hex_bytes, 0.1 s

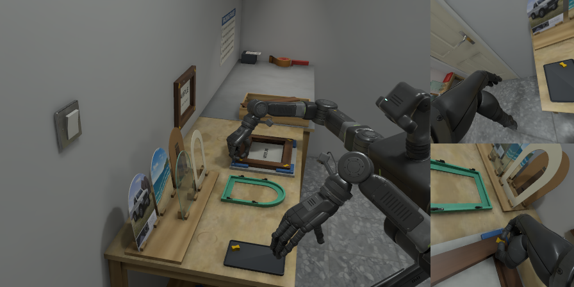R 122 775 1460, 7 100 -2, -84 5 -53, 1, tips 18 33 107, 19 55 108, 6 44 66, -10 42 59, -22 40 54. L 211 611 746, 0 100 0, 96 0 27, 96, tips 15 12 123, 21 -106 124, 4 -106 125, -13 -107 122, -28 -104 102. Base. Camera 804, 1 43 90, 100 -3 0

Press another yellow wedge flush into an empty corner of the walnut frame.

7FB7D37DA84180B804E678007C57FE7F48637FE8007F18258008008187FF7F381F800800800800800800000800800800800800800800800800800800800800800800800800800
